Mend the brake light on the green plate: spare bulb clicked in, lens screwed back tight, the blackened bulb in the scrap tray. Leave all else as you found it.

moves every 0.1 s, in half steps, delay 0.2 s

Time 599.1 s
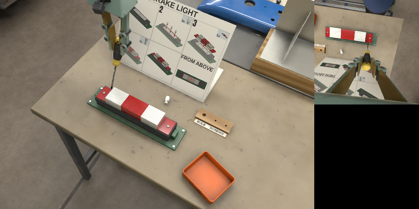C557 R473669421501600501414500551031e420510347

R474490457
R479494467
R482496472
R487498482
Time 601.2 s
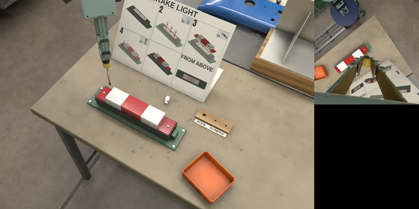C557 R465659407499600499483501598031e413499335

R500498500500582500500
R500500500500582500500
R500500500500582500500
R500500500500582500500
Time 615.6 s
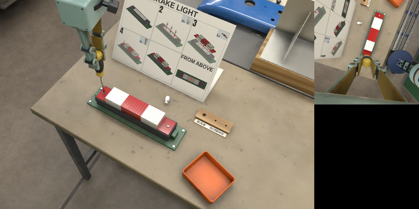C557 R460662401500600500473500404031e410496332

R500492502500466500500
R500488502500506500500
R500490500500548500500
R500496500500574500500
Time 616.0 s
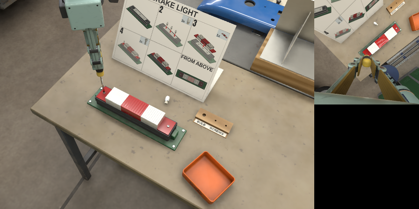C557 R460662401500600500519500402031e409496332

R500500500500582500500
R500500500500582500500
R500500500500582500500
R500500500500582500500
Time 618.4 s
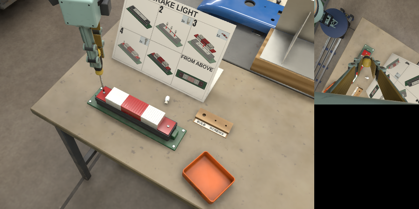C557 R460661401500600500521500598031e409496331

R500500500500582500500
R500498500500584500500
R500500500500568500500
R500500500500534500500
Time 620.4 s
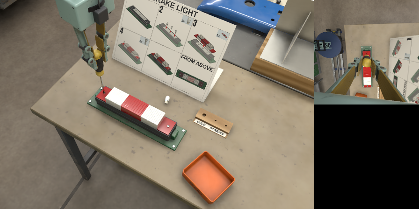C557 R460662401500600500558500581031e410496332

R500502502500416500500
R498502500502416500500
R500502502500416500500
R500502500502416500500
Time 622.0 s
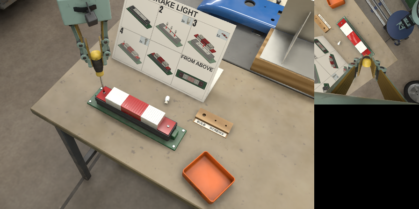C557 R460662401500600500404500470031e409496332

R502502502500418500500
R502502500500416502500
R502502500500416500500
R500502500500416500500
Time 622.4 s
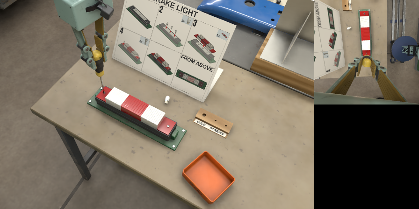C557 R460662401500600500439500420031e409496332

R500502498502416500500
R500502500500418500500
R500498500500436500500
R500490502500468500500
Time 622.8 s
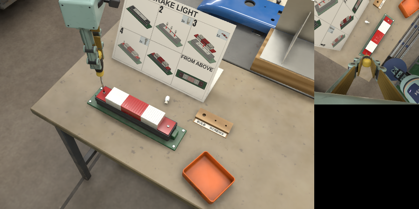C557 R460662401500600500498500400031e410496332

R500488500500510500500
R500490500502552500500
R500498500500576500500
R500500500500584500500
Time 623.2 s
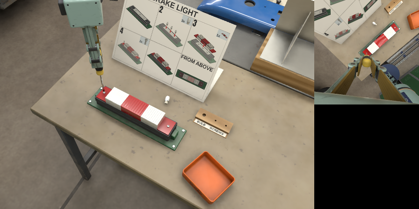C557 R460661401500600500510500400031e409496331

R500500502500582500500
R500500500500582500500
R500498500500582500500
R500500500500582500500
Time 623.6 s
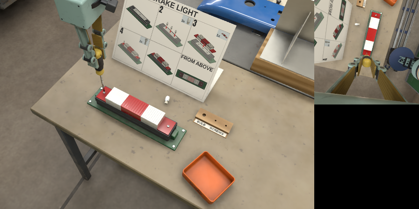C557 R460661401500600500451500413031e409495331

R500500500500582500500
R500500500500582500500
R500500502500582500500
R500500502500582500500
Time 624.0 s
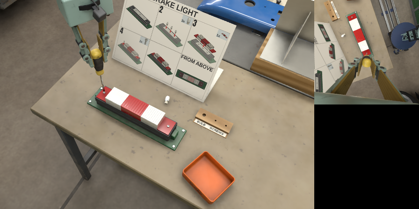C557 R460661401500600500409500458031e409495331

R500500500500582500500
R500498500500582500500
R500498500500582500500
R500500500500582500500
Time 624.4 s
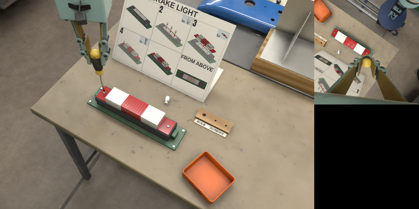C557 R460661401500600500402500518031e409496331

R500500500500582500500
R500500500500582500500
R502500500500584500500
R502500500500584500500
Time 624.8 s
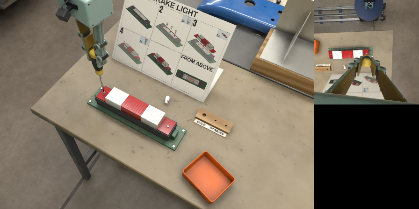C557 R460661401500600500430500571031e409496331

R500498500502582500500
R500500500502582500500
R500500500500582500500
R500500500500582500500
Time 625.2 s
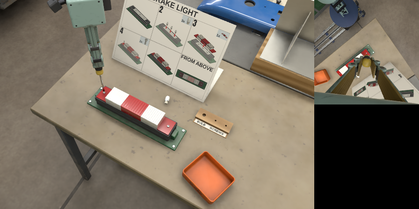C557 R460661401500600500484500599031e409496331

R500498500500582500500
R500498500500582500500
R500500500500584500500
R500500500500584500500
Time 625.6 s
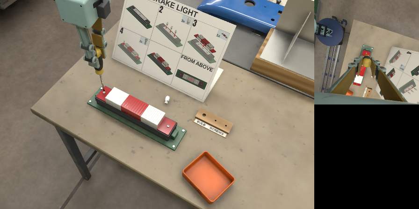C557 R460661401500600500544500590031e409495331

R500500498500582500500
R500500500500564500500
R500500500500530500500
R500498500500508500500
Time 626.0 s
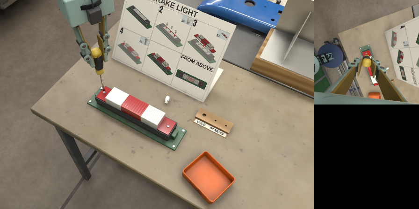C557 R460661401500600500588500548031e409495331

hold
hold
R500502498500534500500
R498504498500564500500
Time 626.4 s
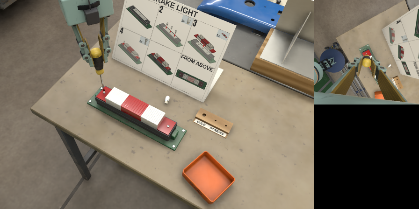C557 R460661401500600500591500541031e409495331

R498508498500550500500
R500512500500516500500
R500510500500472500500
R500502502500436500500
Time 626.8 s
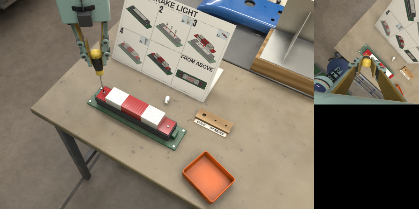C557 R460662401500600500599500511031e409496331

R500502502500418500500
R500502502500414500500
R500502502500414500500
R500502500500416500500
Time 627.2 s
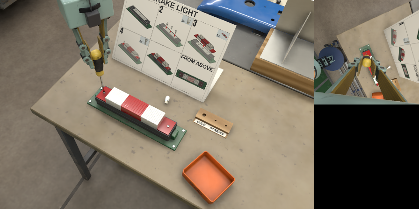C557 R460662401500600500584500554031e410496332

R500502500500416500500
R500502500500416500500
R500502502500416500500
R500502502500416500500
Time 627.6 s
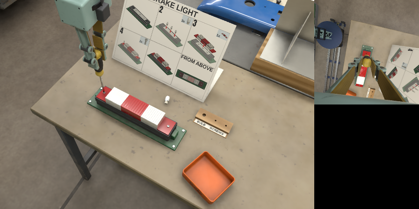C557 R460662401500600500537500593031e410496332

R500504502500414500500
R498502500502416500500
R498502500500416500500
R498502500500416500500
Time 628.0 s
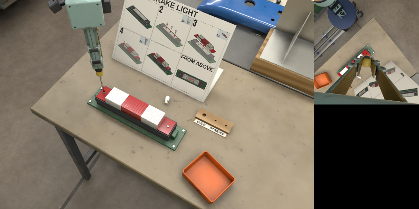C557 R460662401500600500475500597031e410496332

R500502500500414500500
R500502500502416502500
R500504500500416502500
R500502500500416500500
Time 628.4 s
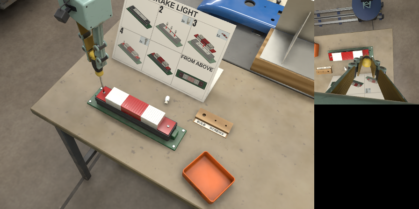C557 R460662401500600500423501564031e409496332

R498502500500416500500
R498502498502416500500
R500502500500416502500
R500504500500416502500
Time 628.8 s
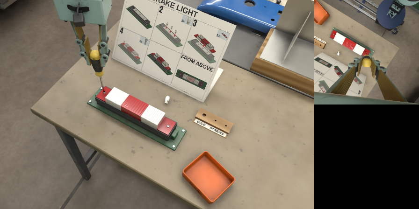C557 R459662401501600500400501507031e409496332

R500504500500416502500
R500502498502416502500
R500502498502418502500
R500502500500418502500
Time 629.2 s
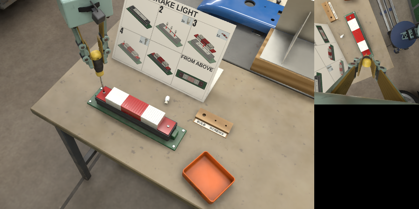C557 R459662401501600500415500447031e409496332

R500502502500420500500
R500502500500420500500
R500502500500420500500
R500502500500418500500
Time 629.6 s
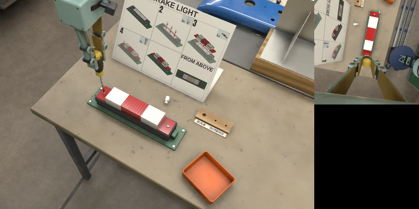C557 R459662401500600500461500408031e409496332

R500502500500422500500
R500502500500450500500
R500504500500482502500
hold
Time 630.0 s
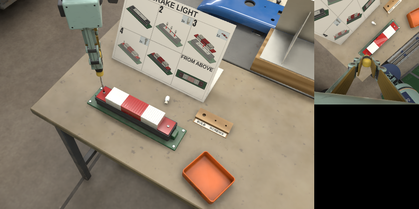C557 R459662400501600500517500401031e409496332

hold
R500494500
R500488500500506500500
R500488500500536500500
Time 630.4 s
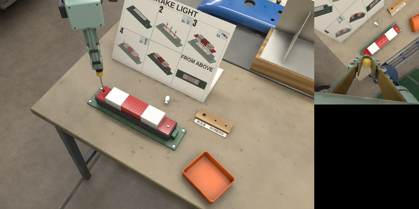C557 R460662400500600500521500402031e409496332

R500496502500568500500
R500500502500582502500
R500500500500582502500
R500498500500582500500
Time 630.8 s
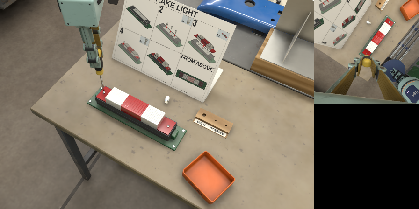C557 R460661401500600500487500401031e409495331

R498500500500582498500
R498500500500582500500
R500500500500582500500
R500498502500584500500
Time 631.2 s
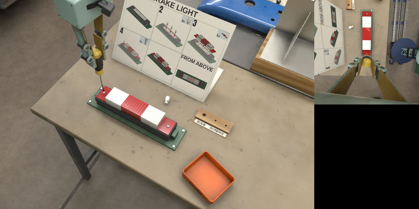C557 R459661401500600500432500426031e409495331

R500500502500584500500
R500500500500584500500
R500500500500584500500
R500500500500582500500
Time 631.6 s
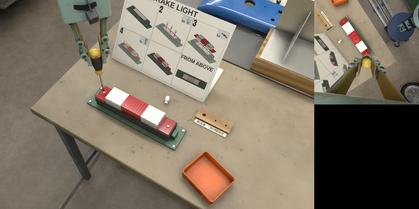C557 R459661401500600500402500480031e409495331

R502500502500582500500
R502500500500582500500
R500498500500584500500
R500498500500584500500
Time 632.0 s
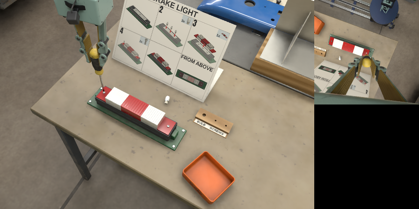C557 R460661401500600500409500541031e409495331

R500500500500584500500
R500500500500582500500
R500500500500582500500
R502498500500584500500
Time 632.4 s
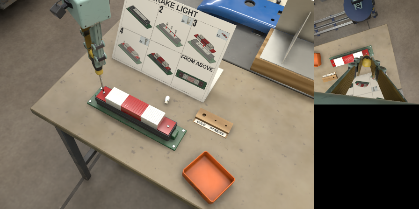C557 R460661401500600500450500587031e409495331

R502500500500584500500
R500500500500582500500
R500500500500582500500
R500500500500584500500
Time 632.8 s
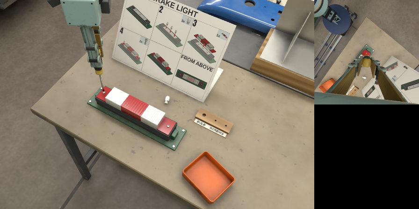C557 R460661401500600500510500600031e409496331

R500500498500584500500
R500500498500584500500
R500498500502582500500
R500498500500582500500
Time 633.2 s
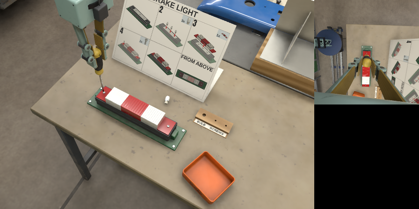C557 R460661401500600500566500575031e409496331

R500498498500584500500
R500500500500574500500
R500500500500542500500
hold
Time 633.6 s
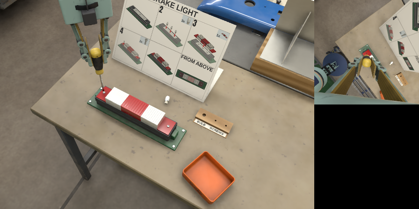C557 R460660401500600500597500523031e409495331

hold
R500500500500500500500
R500500500
hold
hold
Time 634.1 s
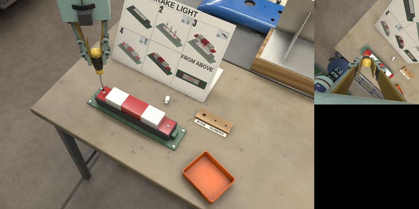C557 R460661401500600500599500511031e409495331

R500500500
R500504500
R502510500
R502512500500490500500
R500506500500460500500
R498502500500430500500
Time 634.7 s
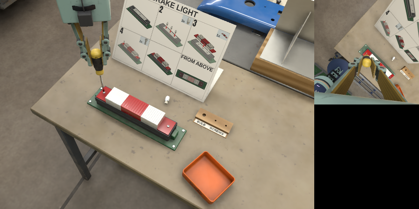C557 R460662401500600500599500511031e410496332

R500502502500418500500
R500502502500416500500
R500502502500416500500
R500502500500416500500
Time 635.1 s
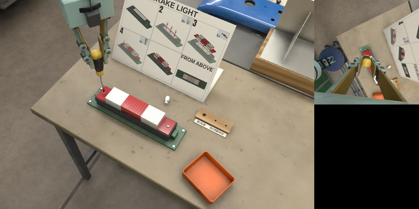C557 R460662401500600500585500552031e410496332

R500502500500418500500
R500502500500418500500
R498502500502416500500
R498502502500416500500
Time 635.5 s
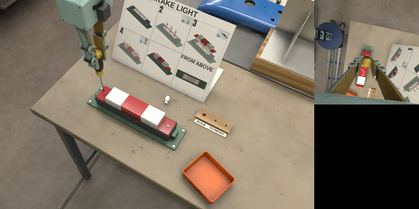C557 R460662401500600500539500592031e410496332

R498502502500418500500
R500502502500418500500
R500502500502416500500
R500502500502416500500
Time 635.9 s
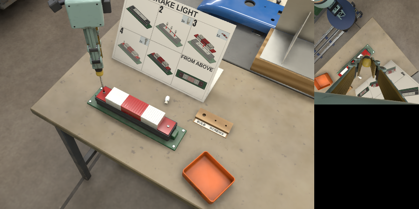C557 R460662401500600499478501598031e410496332

R498502500502416500500
R498502500502418500500
R500504500502418500500
R500502502500418500500
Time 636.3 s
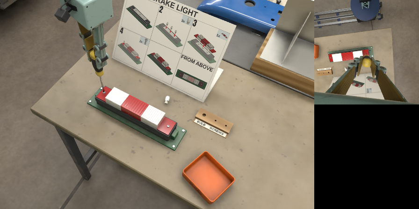C557 R460662401500600499425500566031e410496332

R500502500500416500500
R498502500502416500500
R500502498502416502500
R500504500500418502500
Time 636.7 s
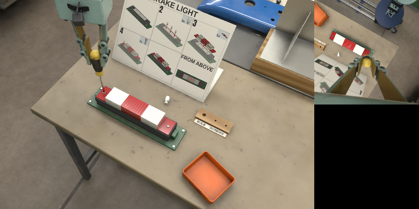C557 R460662401500600499401500510031e409496332

R500504500500418502500
R498502500500416500500
R500502498502416500500
R500502500500418502500
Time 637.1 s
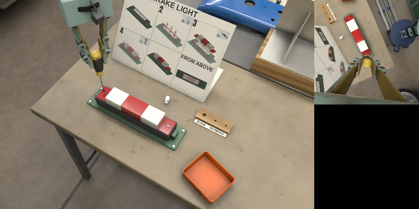C557 R460662401500600499413500451031e409496332

R502502500500418502500
R502502500500416502500
R500502498500416500500
R500502500500418500500
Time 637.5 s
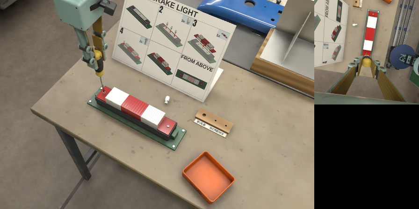C557 R460662401500600500458500409031e409496332

R500500500500434500500
R502492500500466502500
R500488500500506502500
R498490500500548500500
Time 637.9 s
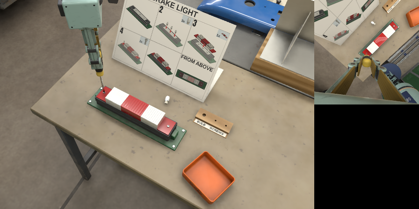C557 R460662401500600500515500401031e409496332

R498498502500574500500
R500500500500582500500
R500498500500582500500
R500498500500580500500
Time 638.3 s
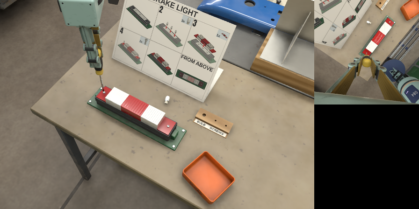C557 R459660401500600500488500401031e409495331

R500500502500580500500
R500500502500582500500
R500500502500582500500
R500500500500582500500
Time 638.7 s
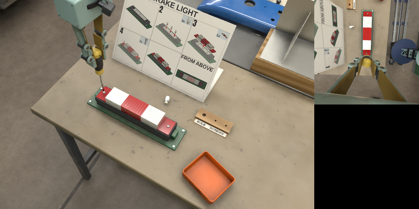C557 R460660401500600500434500425031e409495331

R500500500500582500500
R500500500500582500500
R500498502500582500500
R500500502500582500500
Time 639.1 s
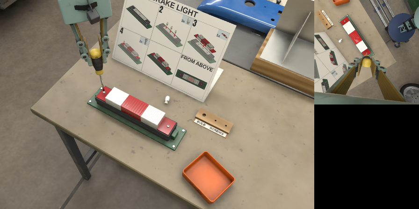C557 R460660401500600500403500477031e409495331

R500500500500584500500
R500500500500584500500
R502500500500582502500
R502500500500582502500
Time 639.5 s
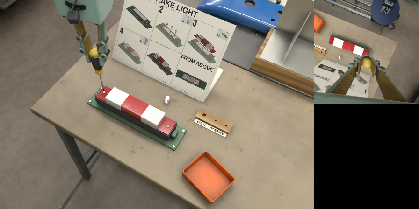C557 R460660401500600500408500538031e409495331

R502500500500582500500
R500498500500582500500
R500498500500582500500
R500500500500582500500
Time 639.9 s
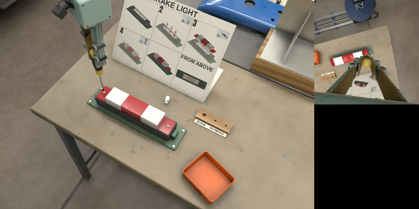C557 R460660401500600500447500585031e409496331

R500500500500582500500
R500500500500582500500
R502498500500582500500
R502500500500582500500
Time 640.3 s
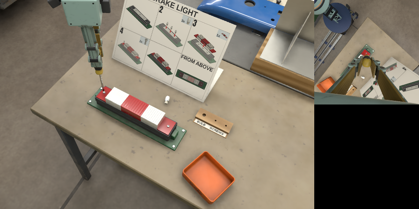C557 R460660401500600500505500600031e409495331

R500500498500584500500
R500500498500584500500
R500498498500582500500
R500500500500566500500
